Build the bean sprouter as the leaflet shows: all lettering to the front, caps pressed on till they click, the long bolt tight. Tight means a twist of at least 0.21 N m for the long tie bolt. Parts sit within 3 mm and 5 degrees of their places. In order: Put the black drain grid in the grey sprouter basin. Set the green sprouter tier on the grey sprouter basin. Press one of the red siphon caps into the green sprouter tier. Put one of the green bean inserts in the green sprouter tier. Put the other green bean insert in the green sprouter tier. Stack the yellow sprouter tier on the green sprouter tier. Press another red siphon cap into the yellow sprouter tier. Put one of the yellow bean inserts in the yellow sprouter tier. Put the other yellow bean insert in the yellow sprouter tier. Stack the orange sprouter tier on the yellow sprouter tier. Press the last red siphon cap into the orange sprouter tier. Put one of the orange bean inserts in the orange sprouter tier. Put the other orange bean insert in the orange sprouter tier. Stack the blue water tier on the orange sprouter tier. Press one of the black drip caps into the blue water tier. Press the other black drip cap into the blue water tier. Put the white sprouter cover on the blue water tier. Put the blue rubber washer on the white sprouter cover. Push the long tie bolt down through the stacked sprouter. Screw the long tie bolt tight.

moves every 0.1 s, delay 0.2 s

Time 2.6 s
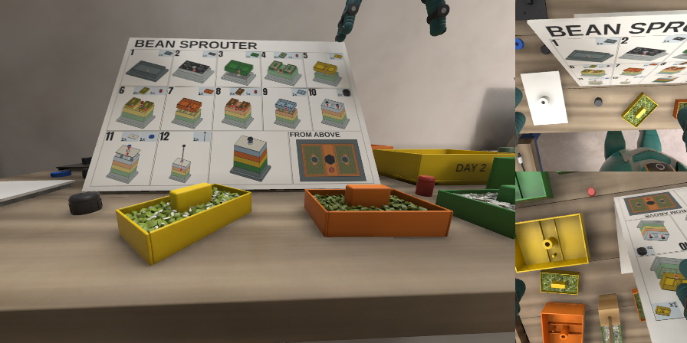C512 R555457330500600500400500505126t500425646i512574647m488574647e606433286 L458444323500600500600500496126t500575645i512426647m488426647e403421286

hold
R500498500 L500498500
R500494499e499496500 L500494499e500495499
R500488499e499490499 L500488499e500489498
R500483499e499483498 L500483499e501483497
R500479500e498479497 L500479499e502480497
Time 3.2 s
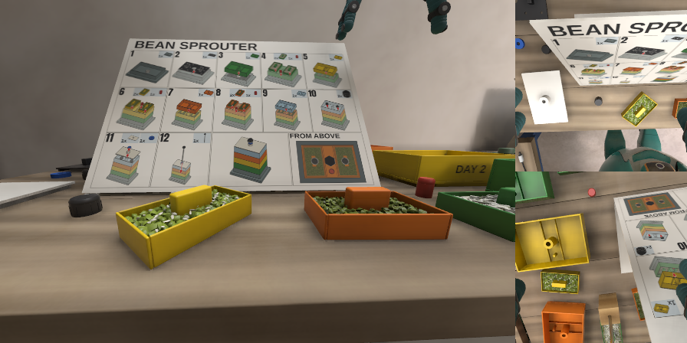C512 R555456330500600500400500505126t500425646i512574647m488574647e605433286 L458443323500600500600500496126t500575645i512426647m488426647e403421286

R500475500501500500500e497477497 L500475500501500500500e503478497
R500474500e496476497 L500474500e504477497
R500476500e497478497 L500477500e503478497
R500478500e497479498 L500479500e502479497
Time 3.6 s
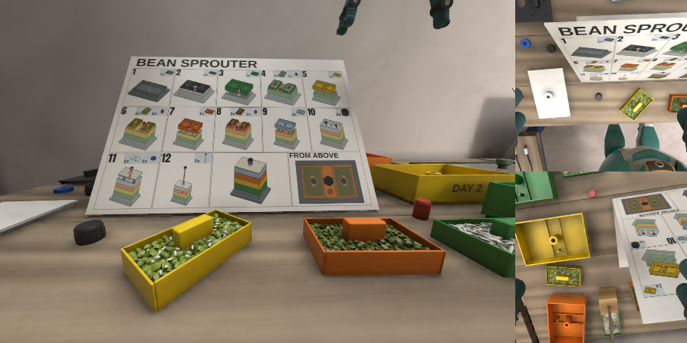C512 R555455329500600501400500505126t500425646i512574647m488574647e604433284 L458441322500600501600500496126t500575645i512426647m488426647e404421284

R500479500e498479497 L500479500e502478497
R500479499e498478497 L500478499e502478496
R500479499e498479497 L500479499e501479497
R500478500e498478497 L500478499e501478497
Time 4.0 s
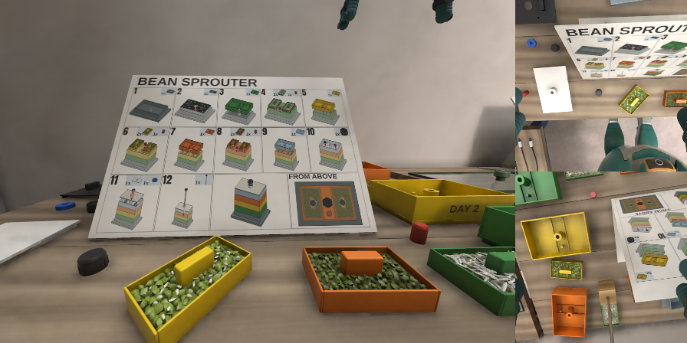C512 R555453328500600501400500505126t500425646i512574647m488574647e603432282 L458440321500600501600500496126t500575645i512426647m488426647e405420282

R500477500e498477497 L500477500e501477497
R500477499501500500500e498477497 L500477500501500500500e501477496
R500477499e498477496 L500477499e501477496
R500475499e496476496 L500476499e502476495
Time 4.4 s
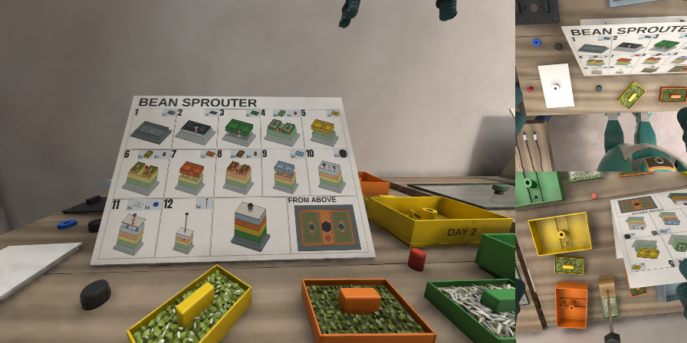C512 R555453327500600501400500505126t500425646i512574647m488574647e602432280 L458440320500600501600500496126t500575645i512426647m488426647e406420279

R500476500e496476495 L500477499e503477495
R500481500e497479496 L500481500e502480497
R499480500e496477494 L500479500e502479496
R499477500e495474492 L499476500e503476494
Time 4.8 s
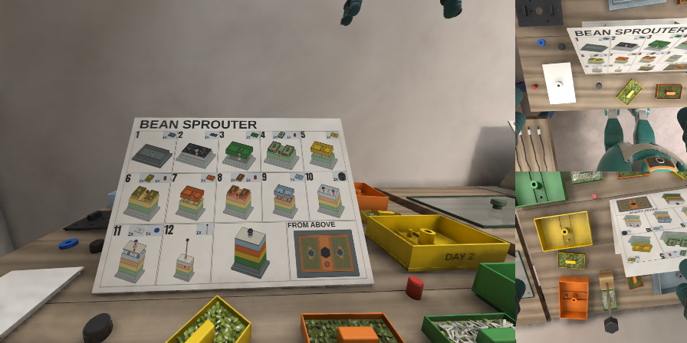C512 R555454325500600502400500505126t500425646i512574647m488574647e601432276 L458441318500600501600500496126t500575645i512426647m488426647e407421276

R500478499e494474492 L499478499e504477493
R500482500e494478492 L500483500e504481494
R500489502499500500500e493481492 L500489503e505484495
R500495503e493485493 L500494504499500500500e505487495
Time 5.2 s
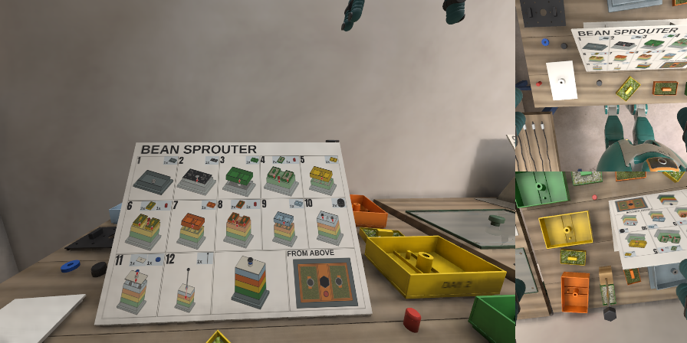C512 R555457323500600502400500505126t500425646i512574647m488574647e599434272 L458444316500600501600500496126t500575645i512426647m488426647e408424272

R500502504499500500500 L500502504498500500500
R500503503499500500500
L500504502
hold
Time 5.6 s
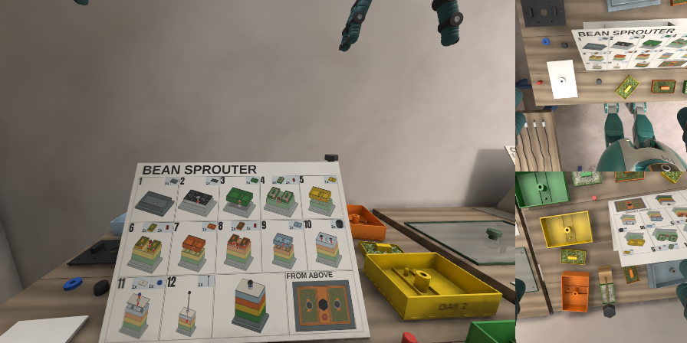C512 R555465324500600500400500505126t500425646i512574647m488574647e596437269 L458451317500600499600499496126t500575645i512426647m488426647e410427270

hold
L490502504t500497500i500503500m500503500e495496494
L480509512t500497501i500503501m500503501e491495491
L473520518500499500500t500487504i500510503m500510503e488497491
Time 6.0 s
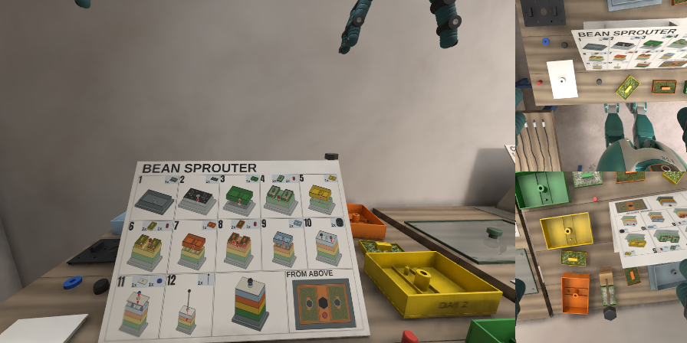C512 R555464324500600500400500505126t500425646i512574647m488574647e595437270 L458451318500600500600500495126t500575645i512426647m488426647e410427271

L471530520t500497501i500502501m500502501e485504493
L471538520501499500500t500490503i500508502m500508502e483512498
L473543518501499500500t500504497i500498498m500498498
L475545517t500498500i500501500m500501500
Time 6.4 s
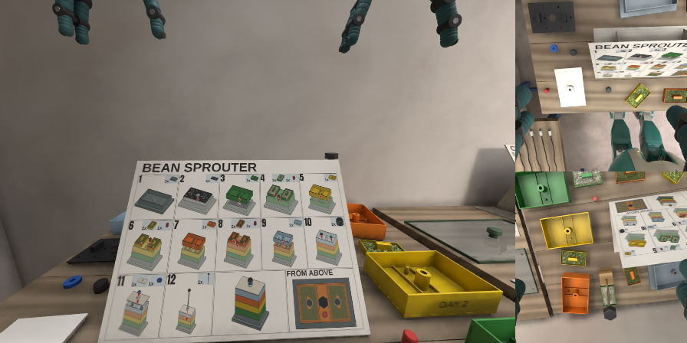C512 R555464324500600500400500505126t500425646i512574647m488574647e596437270 L446461325500600499600500497117t500567648i512432649m488432649e406427267

L476546517500499500500t500505497i500496498m500496498
L477546516501498500500
L478547515
L479547514
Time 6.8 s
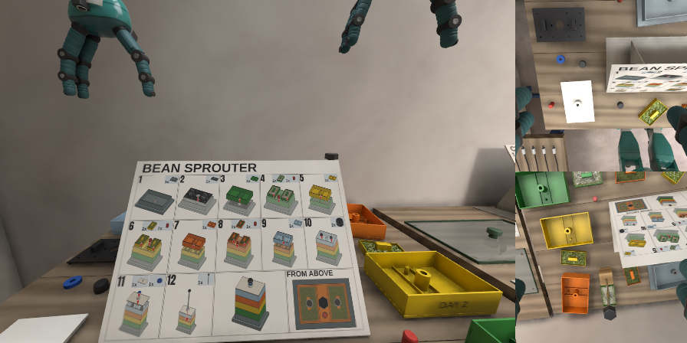C512 R555464324500600500400500505126t500425646i512574647m488574647e596437269 L435481333501600499600499498118t500568647i512432648m488432648e399436269

L479548514500499500500t500501500
L479548515
L480549514501499500500
L480549514501499500500
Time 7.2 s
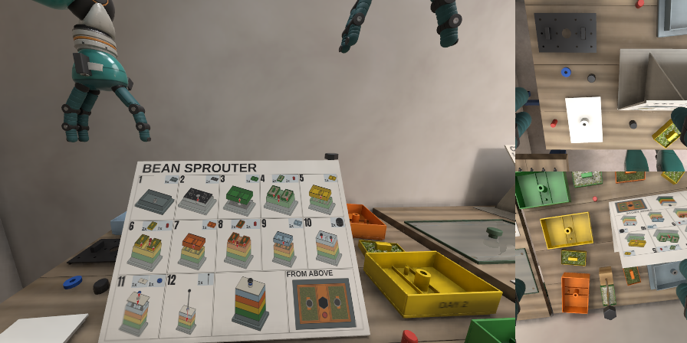C512 R555464324500600500400500505126t500425646i512574647m488574647e596437269 L426502340501600500600499500122t500570645i512431647m488431647e395445271

L480549514501499500500
L481549514501499500500
L481549513
L481550513501499500500
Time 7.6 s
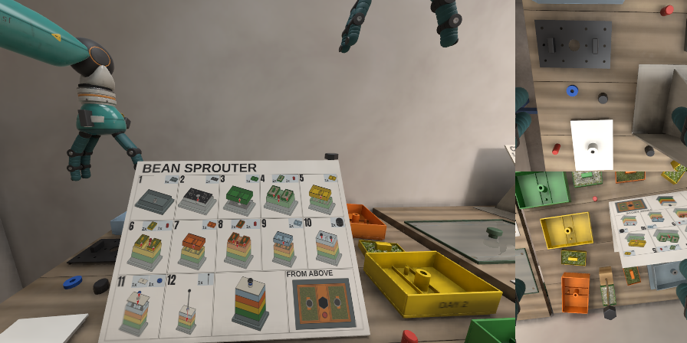C512 R555464324500600500400500505126t500425646i512574647m488574647e596437269 L418524346501600500600499501122t500570646i512431647m488431647e394455274

L481550513501498500500
L483548513
L484544512
L487535509
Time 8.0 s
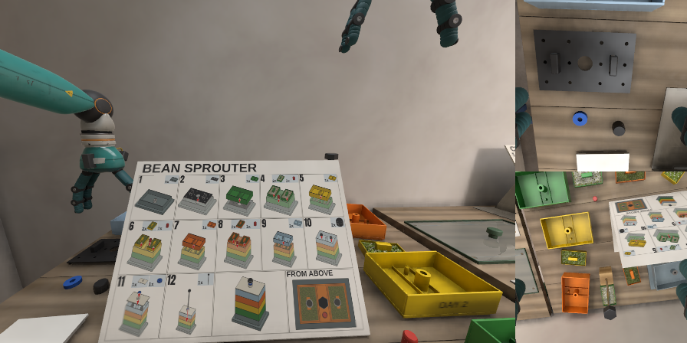C512 R555464324500600500400500505126t500425646i512574647m488574647e596437269 L410546351501600501600499503122t500570646i512431647m488431647e396468278

L491525506500499500500
L495513503
hold
L500499500501500501500
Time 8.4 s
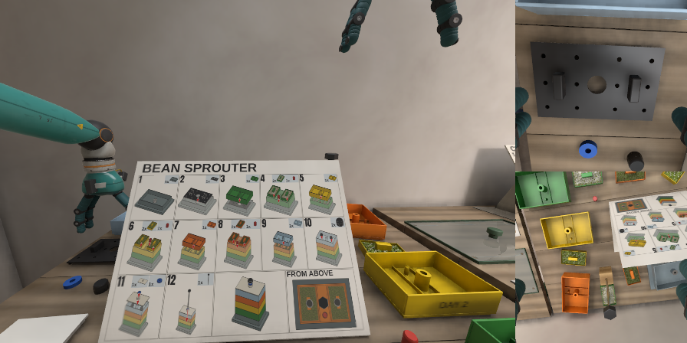C512 R555464324500600500400500505126t500425646i512574647m488574647e596437269 L405559355502600501600498504122t500570646i512431647m488431647e403480282

L500499500
hold
hold
hold
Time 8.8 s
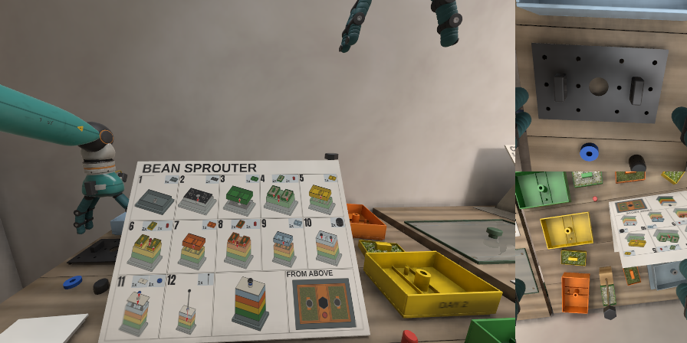C512 R555464324500600500400500505126t500425646i512574647m488574647e596437269 L404559355501600501600499504122t500570646i512431647m488431647e403480282

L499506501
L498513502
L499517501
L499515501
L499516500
